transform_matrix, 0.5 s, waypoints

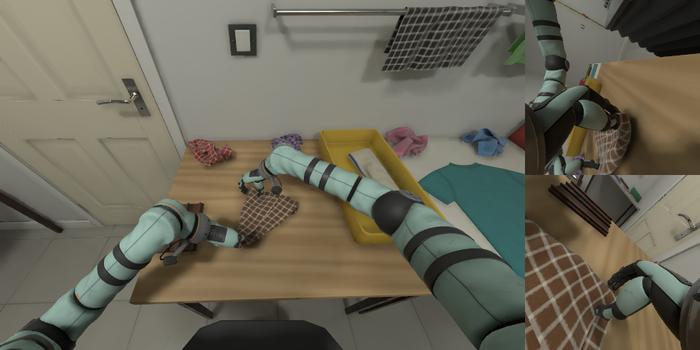R 552 37 18, 0 0 -100, 28 96 0, 40, tips 13 13 105, 18 65 106, 3 65 106. L 361 69 50, 30 -23 -92, 23 96 -16, 0, tips 15 -40 103, 19 -45 106, 4 -34 103. Base. Head 0 40. Camera 149 1 557, 67 0 -74, 0 -100 0
right matrix: -0.961 0.275 -0.004 0.552 0.275 0.961 -0.003 0.037 0.003 -0.004 -1.000 0.018; gripper: 0.040; thumb: 0.013 0.013 0.105; index: 0.018 0.065 0.106; middle: 0.003 0.065 0.106
left matrix: -0.925 0.227 0.304 0.361 0.160 0.960 -0.229 0.069 -0.344 -0.163 -0.925 0.050; gripper: 0.000; thumb: 0.015 -0.040 0.103; index: 0.019 -0.045 0.106; middle: 0.004 -0.034 0.103
base: 0.000 0.000 0.000
head: -0.001 0.701

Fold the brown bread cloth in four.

right matrix: -0.961 0.277 -0.002 0.551 0.277 0.961 -0.004 0.036 0.001 -0.004 -1.000 0.016; gripper: 0.033; thumb: 0.013 0.015 0.105; index: 0.018 0.063 0.106; middle: 0.003 0.063 0.106
left matrix: -0.925 0.226 0.305 0.361 0.159 0.960 -0.229 0.069 -0.344 -0.164 -0.924 0.050; thumb: 0.017 -0.068 0.085; index: 0.015 -0.018 0.092; middle: 0.005 -0.027 0.098
